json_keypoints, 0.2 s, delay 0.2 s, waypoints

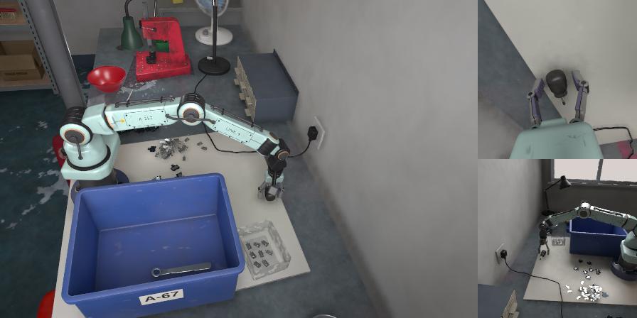R 524 11 20, 0 0 -100, -100 -8 0, 51. Camera 354 -654 858, 6 70 -71, 100 -2 7
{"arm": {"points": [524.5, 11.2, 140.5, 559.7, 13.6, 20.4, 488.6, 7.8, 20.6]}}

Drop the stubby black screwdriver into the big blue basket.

{"arm": {"points": [523.7, 10.4, 140.6, 534.0, 11.5, 20.7, 514.1, 9.7, 20.6]}}
